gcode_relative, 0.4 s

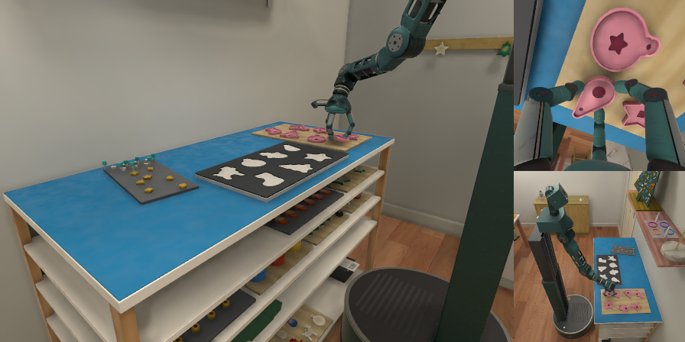R 429 -82 821, 0 0 -100, 1 -100 0, 52, tips 0 -35 152, 30 17 152, -29 17 152. Base. Camera -126 1043 1115, 61 -71 -34, -76 -65 -1

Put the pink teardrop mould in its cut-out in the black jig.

G91 G1 X0.5 Y-0.2 Z20.6 A0.0 B0.0 C0.0 S36.8
